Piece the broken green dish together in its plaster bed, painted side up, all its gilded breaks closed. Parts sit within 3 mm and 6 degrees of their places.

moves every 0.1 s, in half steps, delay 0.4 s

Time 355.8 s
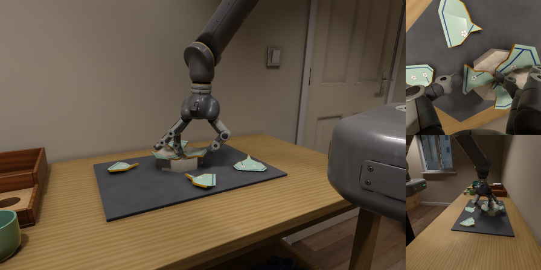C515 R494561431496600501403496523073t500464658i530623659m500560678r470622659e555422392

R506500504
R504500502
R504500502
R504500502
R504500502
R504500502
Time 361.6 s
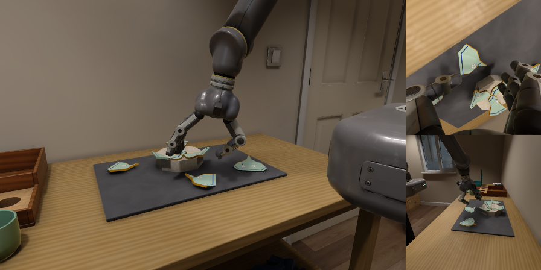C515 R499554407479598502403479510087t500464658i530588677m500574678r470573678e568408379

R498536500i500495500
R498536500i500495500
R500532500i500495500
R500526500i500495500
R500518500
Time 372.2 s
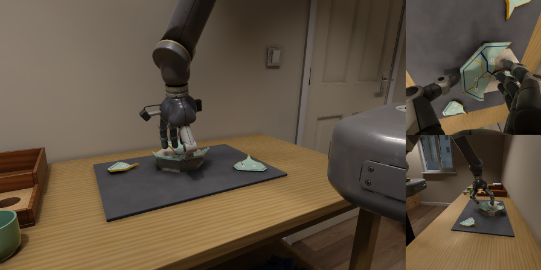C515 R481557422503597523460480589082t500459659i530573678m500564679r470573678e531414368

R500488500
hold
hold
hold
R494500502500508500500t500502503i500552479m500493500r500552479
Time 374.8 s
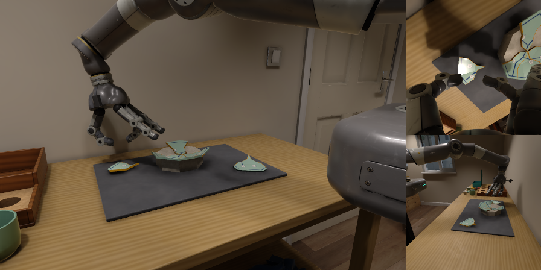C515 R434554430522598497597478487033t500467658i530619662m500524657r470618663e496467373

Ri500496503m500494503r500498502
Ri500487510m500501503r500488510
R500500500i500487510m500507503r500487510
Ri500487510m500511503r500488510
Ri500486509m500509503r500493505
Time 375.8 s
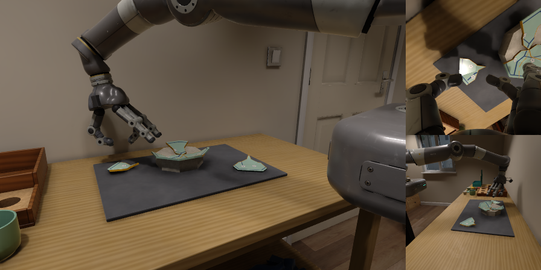C515 R434554431521598497597479486050t500466658i530606671m500539666r470610669e496467374

Ri500495502m500504502r500494503
Ri500494502m500505502r500494503
Ri500494502m500505502r500495502
Ri500495501m500505502r500496501
Ri500495501m500504502r500497501
Ri500495501m500504502r500496501
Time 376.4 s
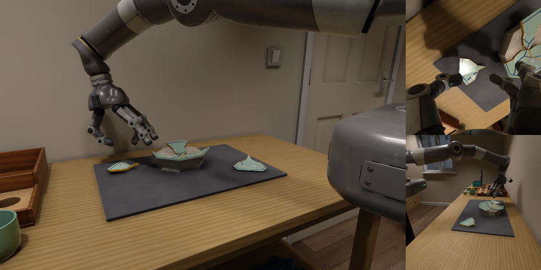C515 R434554431521598497597478486057t500466658i530596675m500547671r470599674e496467374

Ri500495501m500504502r500496501
Ri500495501m500504502r500496501
Ri500495501m500505502r500496501
Ri500495501m500505501r500496501
Ri500495500m500505501r500496501
Ri500495500m500505501r500496500
Ri500496500m500505501r500496500
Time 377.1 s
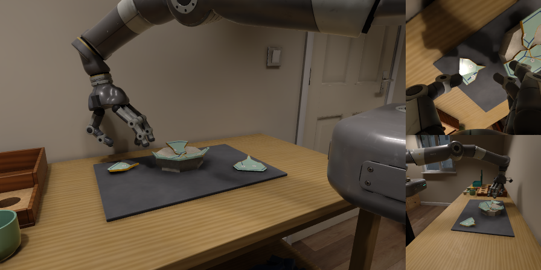C515 R434554431521598497597478486067t500466658i530585678m500557675r470590677e496467374

Ri500495500m500505501r500496500
R500508500i500495500m500505501r500495500
R500520500500500502500i500495500m500505501r500495500
R500530502i500496500m500505501r500495500
R500534502m500504501r500494500
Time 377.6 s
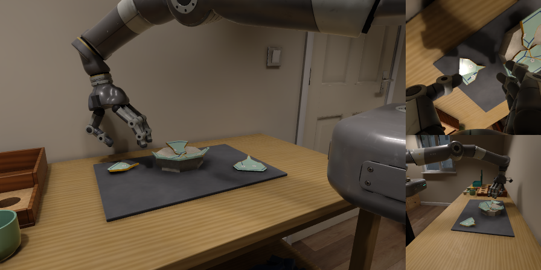C515 R434554431521598497597478486075t500466658i530577678m500565677r470583678e496467374

R498538500i500498500r500494500
R498538500502498502500m500501500r500494500
R500534500
R500524500
R500518500
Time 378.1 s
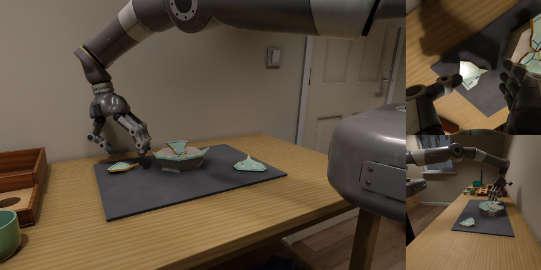C515 R434562431521598497597479486083t500466658i530571678m500572678r470574678e496472374

R500514500
R500508500
R500504500
R500502500
hold
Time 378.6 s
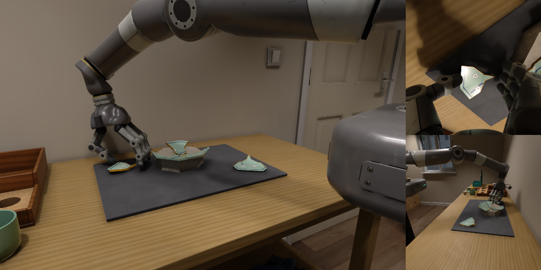C515 R434569431520598498597480487083t500466658i530571678m500572678r470571678e495474374

hold
R500498498
hold
hold
hold
Rm500485502
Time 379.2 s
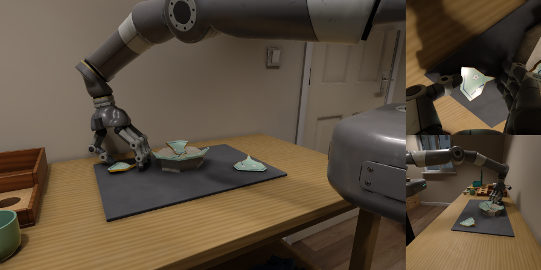C515 R434570431520598498597480487083t500466658i530571678m500572678r470571678e495474374

hold
Rm500485502
Rm500485501
Rm500485500
Rm500485500
Rm500485499
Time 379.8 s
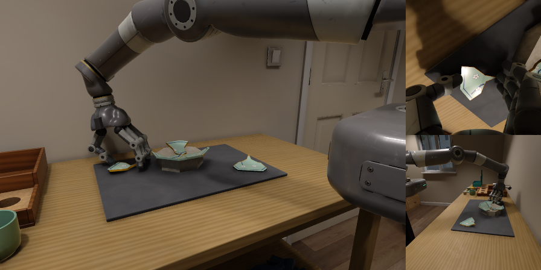C515 R434569431520598498597480487071t500466658i530571678m500561680r470571678e495474374

Rm500485499
hold
hold
hold
hold
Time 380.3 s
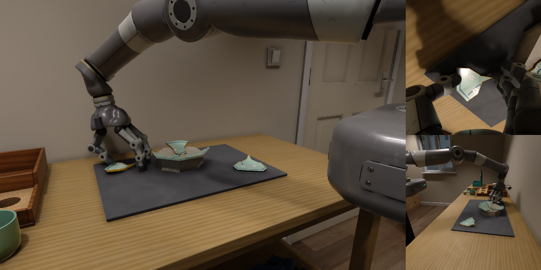C515 R434569431520598498597480487066t500463659i530571678m500553680r470571678e495474374

R500500500
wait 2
R500498500
hold
R500496500
R500494500
R500488500
R502484500
R502476500
R500466500
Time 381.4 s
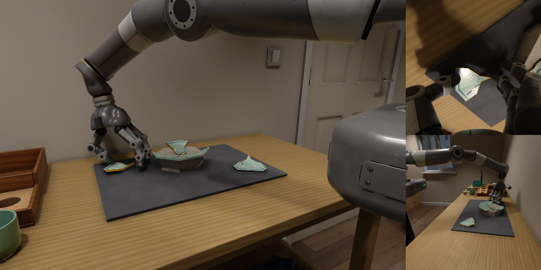C515 R434569431520598498597480487066t500461660i530571678m500551680r470571678e495473374

R500460500
R500460500
R500462500
R500470500
R502478500
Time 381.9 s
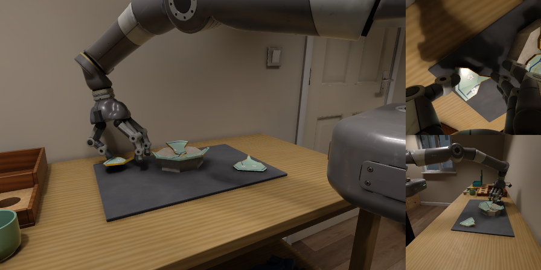C515 R434562431520598498597480487066t500461660i530571678m500550680r470571678e496468373

R502488500
R500494500
R500498500
hold
hold
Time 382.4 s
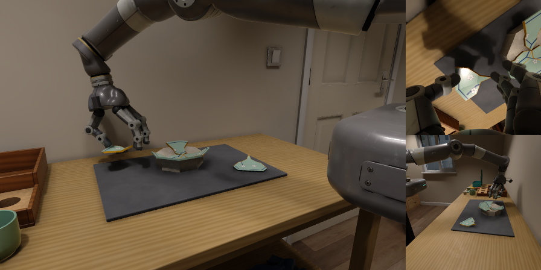C515 R434554431520598498597480487066t500461660i530571678m500550680r470571678e496465373

R502500500500496500500
R506500500500490500500
R512498501500480502500
R516496503500470502500e512456497
R522496505500460502500e516450495
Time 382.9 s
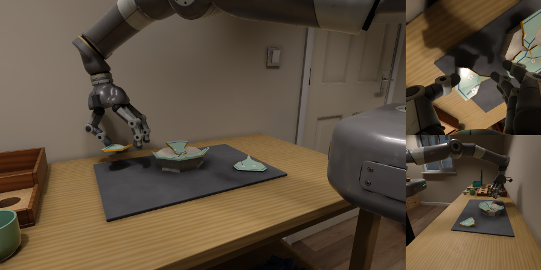C515 R434554431520598498597480488066t500461660i530571678m500550680r470571678e496464373

R528496506502450502500e521438491
R532494504502440502500
R538492506502430504500
R546494509500420504500
R549496511500412504500
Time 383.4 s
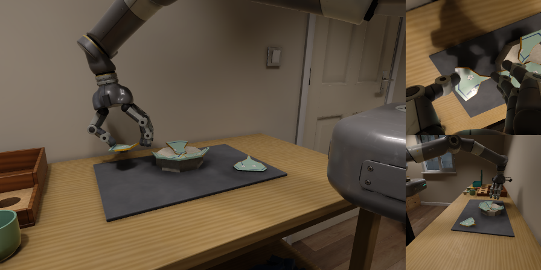C515 R439554432518598505596481520066t500461660i530571678m500550680r470571678e500452371

R551496511498406506500
R554494509498404506500
R555494511498404504500
R553496511496406504500e583468549
R549498513494410504500
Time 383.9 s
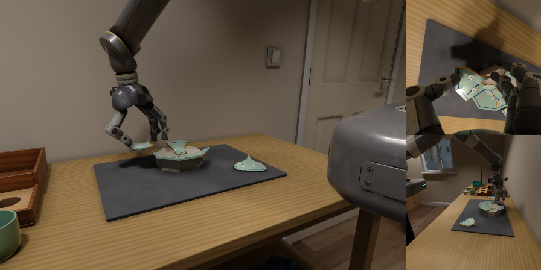C515 R451553434505599514554485583066t500461660i530571678m500550680r470571678e513432372

R549498515494412502500
R547500513494414502500
R545500513494416500500
R545500513494418500500
R543502512494418500500
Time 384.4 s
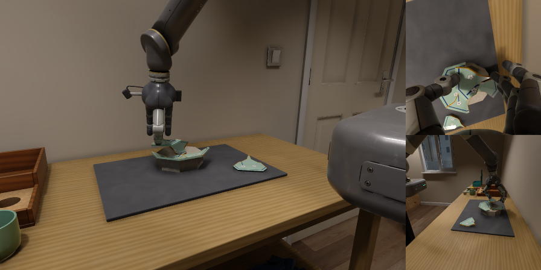C515 R465552437491599509469488594066t500461660i530571678m500550680r470571678e535424384

R543502512496418500500e557526547
R543502512496418498500e552530543
R543502512496416496500
R539502510496420496500
R535502510496430496500
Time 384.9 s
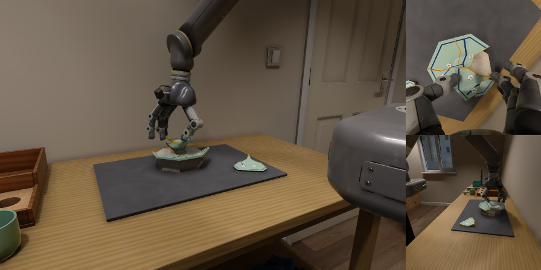C515 R477552440488599496410491543066t500461660i530571678m500550680r470571678e551427396

R532502508498440498500
R526502505498450498500
R518502503500460496500
R514502505500470498500
R510500503500482498500
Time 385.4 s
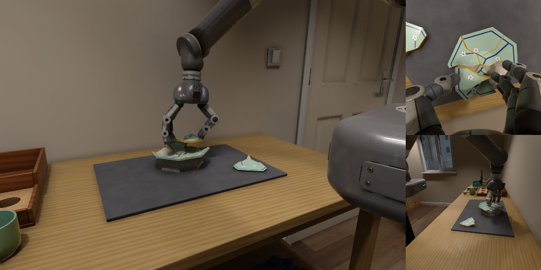C515 R488553443497599488403494475066t500461660i530571678m500550680r470571678e559433402

R508500502500490498500
hold
hold
hold
R500506498504500498500
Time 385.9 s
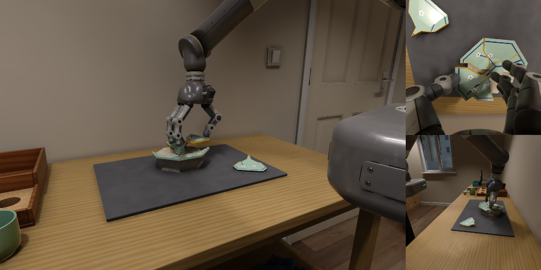C515 R491553444501599488413495451066t500461660i530571678m500550680r470571678e559434403

R498514498506498498500
R498520498504498498500
R498520498502498498500
R498516498502500498500
R500512500
R502508500
